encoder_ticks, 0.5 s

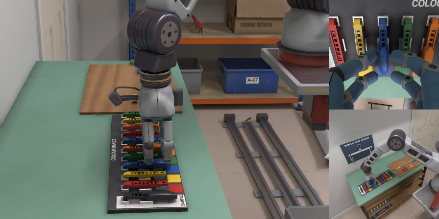R joints -43 51 87 2 43 130, 729 433 46, -4 1 -100, 1 -100 -1, 20, tips 19 -18 146, 18 18 146, -18 18 146, -18 -18 146. Torso joints 434. Base. Camera 797 1325 511, -8 -92 -38, -100 8 2
1561,2627,3039,2074,2541,3530,20,19,-18,146,18,18,146,-18,18,146,-18,-18,146,434,0,0,2048

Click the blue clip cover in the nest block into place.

1561,2627,3035,2074,2549,3530,10,19,-13,146,18,14,146,-18,14,146,-18,-14,146,434,0,0,2048
